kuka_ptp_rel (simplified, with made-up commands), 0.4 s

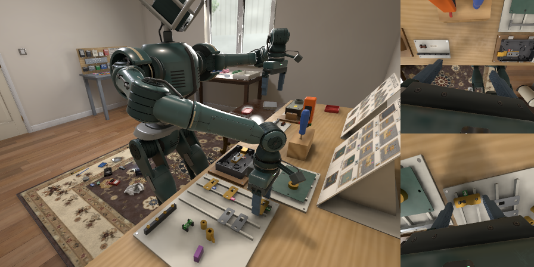R joints 87 30 -108 72 -86 71 -139, 551 -194 25, -1 0 -100, 1 -100 0, 69. L joints 89 55 -68 114 -82 109 -132, 401 237 246, -1 0 -100, -22 -98 0, 110. Torso joints 383. Base. Camera 699 -649 454, -57 71 -42, 79 61 -3

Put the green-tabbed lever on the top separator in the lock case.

R: PTP_REL {A1 -0.42, A2 -0.23, A3 -0.06, A4 -0.42, A5 -0.13, A6 -0.33, A7 -0.12}
